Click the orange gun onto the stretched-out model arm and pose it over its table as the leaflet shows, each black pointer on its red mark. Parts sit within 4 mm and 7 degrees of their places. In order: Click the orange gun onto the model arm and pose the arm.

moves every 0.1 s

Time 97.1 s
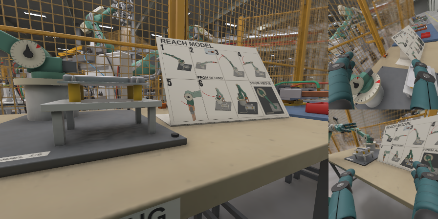C507 R589489307415511551552504586126t500425646i512574647m488574647e620532225 L437451316553507585576539449126t500575645i512426647m488426647e360486223 E500507

hold
E510496
E534488
E561479
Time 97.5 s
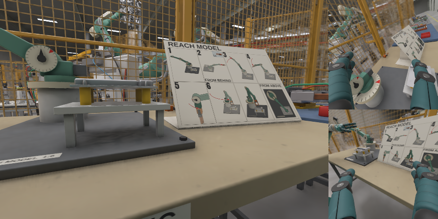C505 R595489300419511557558504582126t500425646i512574647m488574647e619533217 L444451321559507581573539444126t500575645i512426647m488426647e360487233 E504506

E576474
E568476
hold
hold
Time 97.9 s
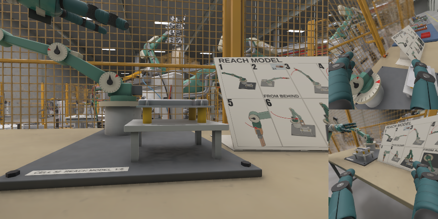C500 R610491274436511576577504564126t500425646i512574647m488574647e612535187 L470453333578507563555539427126t500575645i512426647m488426647e366489270 E519500

hold
hold
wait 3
R500499500 L500499500
R500494500e500496501 L500494499e502501504
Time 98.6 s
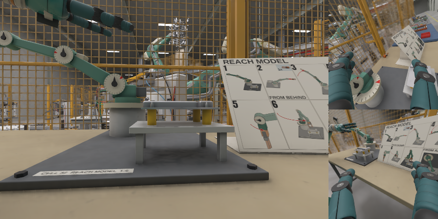C500 R611491273437511577578504563126t500425646i512574647m488574647e612535186 L471453333578507562555539426126t500575645i512426647m488426647e367489272 E520500

R500487500e500489502 L500487499e504499507
R500481500e499483502 L500480499501500500500e505493507
R500476500501500500500e500479502 L500475500e504486507
R500471499e503476502 L500470499e504482508
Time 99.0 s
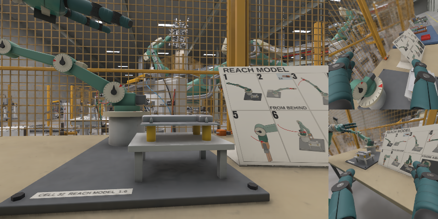C500 R611490272437510577578503563126t500425646i512574647m488574647e612537186 L471452332579506562555540426126t500575645i512426647m488426647e369494274 E520500

R500473499e502477502 L500473499500500500500e503481505
R500476500e500478501 L500476499e502482502
R500478500500500499500e499478500 L499478499e501482500
R500478500501500499500e498478500 L499478499501500500500e501481499
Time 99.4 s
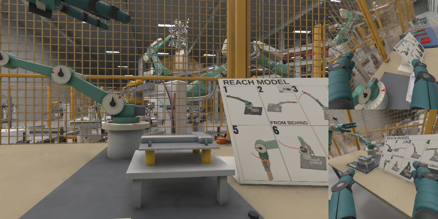C500 R610489270437511577578502563126t500425646i512574647m488574647e612537185 L470451330579506562555540426126t500575645i512426647m488426647e369495275 E520500

R500478499e497478500 L500478499e501481498
R499477499e498477500 L500477499e501479499
R499478500e498477499 L500478499e501479498
R500480500e497477499 L500479499500500500500e501479497
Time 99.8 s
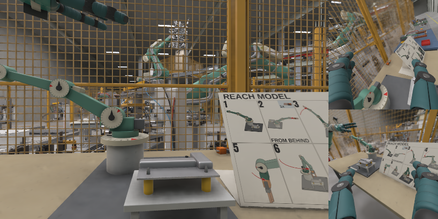C500 R609490269437510577578502563126t500425646i512574647m488574647e611538184 L469452328579505562555541427126t500575645i512426647m488426647e369498273 E520500

R500480500e497477498 L500480500e500479496
R500482500e497477497 L500482500e500480495
R500486500499500500500e496478496 L501486501499500500500e501482495
R500491501e494480495 L502492503e501484493
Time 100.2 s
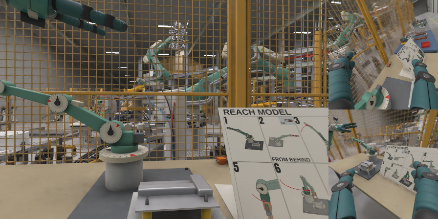C500 R609495268437510577577502563126t500425646i512574647m488574647e609540182 L469457327579505561555540427126t500575645i512426647m488426647e369502270 E520500

R501499502498500501500e496486494 L502500504498500501500e501491496
R501504502 L501504504e501499499
L500504502
hold
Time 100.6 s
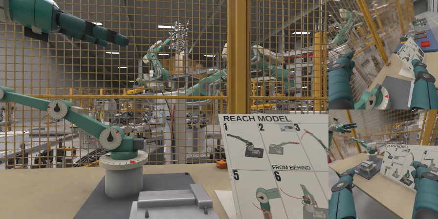C500 R609500268437511577577505563126t500425646i512574647m488574647e607541180 L469462329579507561554539426126t500575645i512426647m488426647e370503269 E520500

hold
hold
L501498499
L503498498499501499500
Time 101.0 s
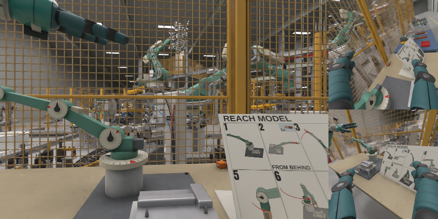C500 R609500268437511577577504563126t500425646i512574647m488574647e608541180 L470462329579507561554539426126t500575645i512426647m488426647e370503269 E520500

L507498496497503497500
L512497493494505495500
L516497490492507494500e503493507
L520496487489509492500e502490507
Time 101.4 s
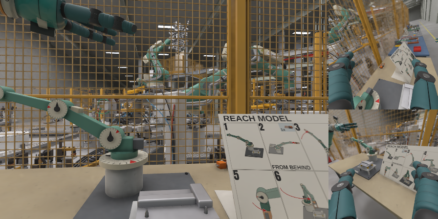C500 R609499268437511577577504563126t500425646i512574647m488574647e608540180 L476461325584506554550527418126t500575645i512426647m488426647e371502271 E520500

L522495484486511491500e504490509
L525493482483512490500e505490512
L527492480480513488500e506488513
L527491477477514488500e506487512
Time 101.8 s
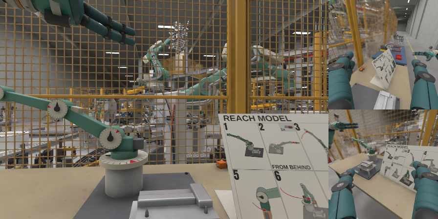C500 R609499268437511577577504563126t500425646i512574647m488574647e608540180 L487458317593504536536496407126t500575645i512426647m488426647e373497276 E520500

L526489476475514488500e507485512
L525487476471514488500e507482513
L524488478467514488500e508482513
L522484480464514488500e508480512
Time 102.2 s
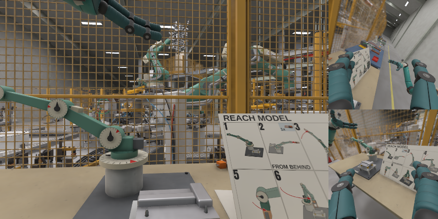C500 R609499268437511577577504563126t500425646i512574647m488574647e608541180 L498452307599497516512450414126t500575645i512426647m488426647e376489281 E520500

L520481483462512489500e509477511
L518481488458511490500e508477510
L515480493456509490500e506476507
L511479501454507490500e505474504
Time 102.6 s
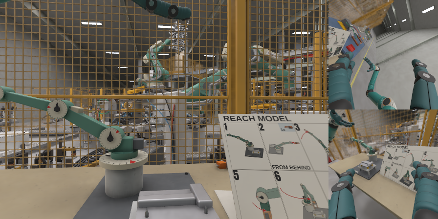C500 R609499268437511577577504563126t500425646i512574647m488574647e608540180 L505443303599487506490409461126t500575645i512426647m488426647e379479285 E520500

L509479509452505489500e504474502
L506479517451503488500
L501479525449500487500
L496483534448498487500
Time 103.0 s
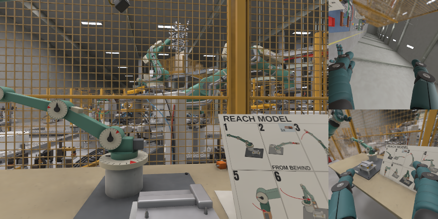C500 R609500268437511577577504563126t500425646i512574647m488574647e608541180 L507435312595475517470410532126t500575645i512426647m488426647e381469286 E520500

L490484540449495485500
L484487545449492482500e498475490
L476491550450490479500e496477488
L469496552452488477500e495480487
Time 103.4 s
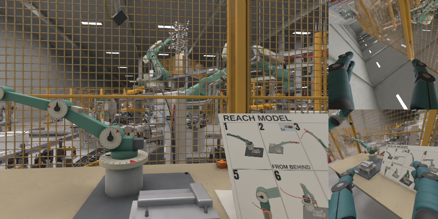C500 R609499268437511577577504563126t500425646i512574647m488574647e608540180 L498429333583472547445466576126t500575645i512426647m488426647e380458282 E520500

Re500498500 L461500552453486474500e494482485
Re500500500 L454506550455484472500e494485485
L449515548457482471500e493490485
L445517542460481469500e492491484
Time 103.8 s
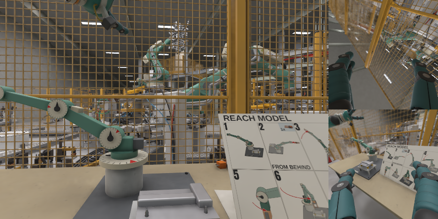C500 R609499268437511577577504563126t500425646i512574647m488574647e608540180 L477434354557483580430542559126t500575645i512426647m488426647e377452276 E520500

L442521535463480468500e492493484
L441528529465479468500e493496486
L442533522468478468500e493499488
L446534514471478469500e493500488
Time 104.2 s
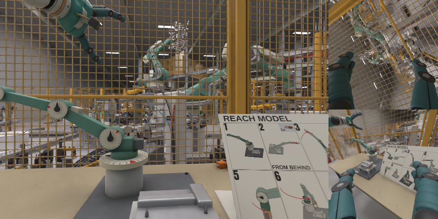C500 R609499268437511577577504563126t500425646i512574647m488574647e608541180 L451447365526506596454589507126t500575645i512426647m488426647e374451269 E520500

L450537507473478471500e494501489
L454538502475479473500e494503490
L460537497477480475500
L465536493479480477500
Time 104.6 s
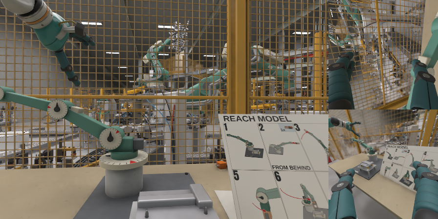C500 R609499268437511577577504563126t500425646i512574647m488574647e608541180 L432464365505535594497594465126t500575645i512426647m488426647e371452265 E520500

L472534490482482480500
L477531489484483482500
L482528488485485484500
L485524489487487487500
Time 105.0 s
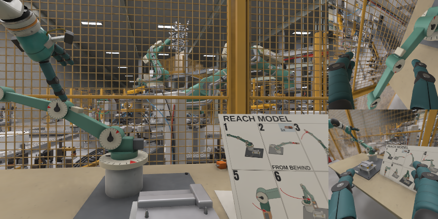C500 R609499268437511577577504563126t500425646i512574647m488574647e608541180 L422478359496555583531580448126t500575645i512426647m488426647e369454262 E520500

L489519490490490490500
L492515491492492492500e498504498
L495511493494494494500e498504499
L497507496496497497500e498503500
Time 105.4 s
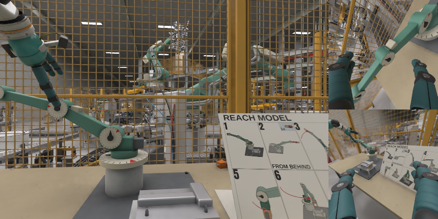C500 R609499268437511577577504563126t500425646i512574647m488574647e608540180 L419483356494564576545570444126t500575645i512426647m488426647e368454261 E520500

Le499501500
hold
hold
hold
B500500499
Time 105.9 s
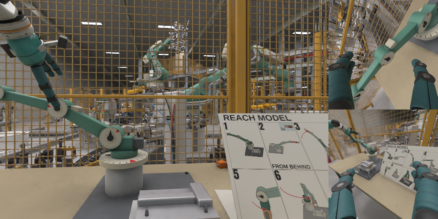C500 R609499268437511577577504563126t500425646i512574647m488574647e608540180 L419484356494565576545569444126t500575645i512426647m488426647e368455261 E520500

B503500492
B507500480
B511499466
B515498454
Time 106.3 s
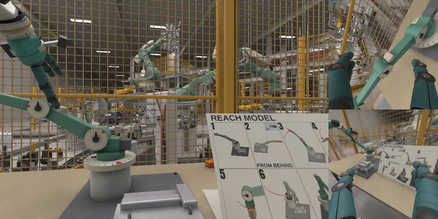C500 R609499268437511577578504563126t500425646i512574647m488574647e608540182 L419484356494565576545569444126t500575645i512426647m488426647e367455258 E520500

B519498444
B522498436
B524498430
B525497426
